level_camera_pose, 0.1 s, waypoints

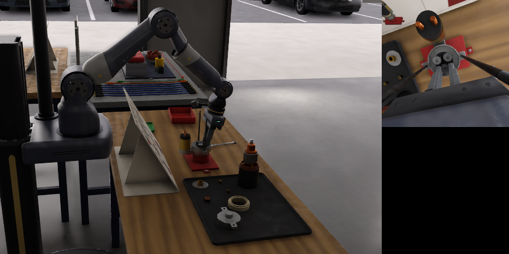R 92 690 1615, -21 98 -5, -24 -1 97, 19. Base. Camera 783, 2 36 93, 100 -4 0
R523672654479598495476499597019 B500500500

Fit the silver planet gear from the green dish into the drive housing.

R523672654479598495476500597029 B500499500
